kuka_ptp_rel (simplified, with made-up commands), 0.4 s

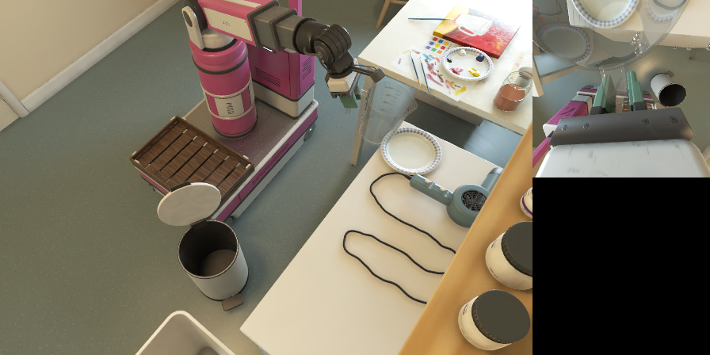R joints -75 110 77 67 10 -90 -27, 85 690 977, -9 36 -93, 97 25 0, 22. Camera 775 1019 1792, -37 -38 -85, -62 78 -8

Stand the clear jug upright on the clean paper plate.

PTP_REL {A1 -5.21, A2 -3.64, A3 15.7, A4 15.9, A5 -3.43, A6 9.04, A7 10.86}
GRIP(0.0)
